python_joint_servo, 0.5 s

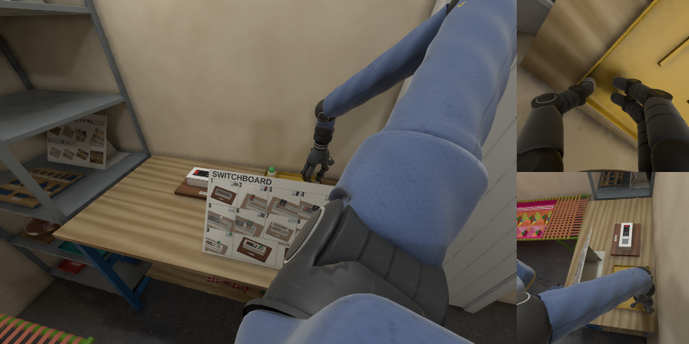R joints 20 123 -65 109 -41 17 33, 281 -880 41, 1 0 -100, 51 86 0, 30, tips 0 -27 176, 15 25 178, -15 25 178. Torso joints 637. Head -58 36. Camera 98 -83 648, 43 -68 -59, -84 -54 0
arm.servo_j([0.340, 2.153, -1.142, 1.900, -0.718, 0.299, 0.575])
arm.gripper.move(0.030)
arm.move_thumb(0.000, -0.027, 0.176)
arm.move_index(0.015, 0.025, 0.178)
arm.move_middle(-0.015, 0.025, 0.178)
torso.move(0.637)
head.move(-1.004, 0.625)

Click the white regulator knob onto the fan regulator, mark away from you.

arm.servo_j([0.336, 2.141, -1.109, 1.921, -0.736, 0.283, 0.604])
arm.move_thumb(0.000, -0.027, 0.177)
arm.move_middle(-0.015, 0.026, 0.178)
head.move(-1.002, 0.625)
